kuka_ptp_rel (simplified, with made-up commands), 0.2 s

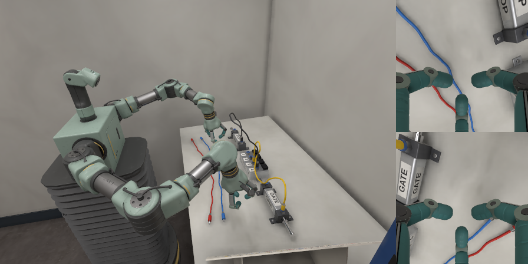R joints 92 51 -85 90 -129 100 15, 597 -330 101, 27 1 -96, -96 13 -27, 28, tips 0 -22 133, 19 11 132, -19 11 132. L joints 102 22 -102 85 -119 97 40, 595 110 101, 19 4 -98, 97 13 19, 28, tips 0 22 133, 19 -11 132, -19 -11 133. Torso joints 286. Base. Camera 419 -860 718, 7 87 -49, 99 -13 -9

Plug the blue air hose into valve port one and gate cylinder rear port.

R: PTP_REL {A1 4.20, A2 -5.02, A3 -6.86, A4 1.21, A5 -2.11, A6 7.43, A7 -5.08}
L: PTP_REL {A1 2.79, A2 -0.41, A3 -5.85, A4 -0.90, A5 1.24, A6 5.21, A7 -9.88}
L: GRIP(28.0)
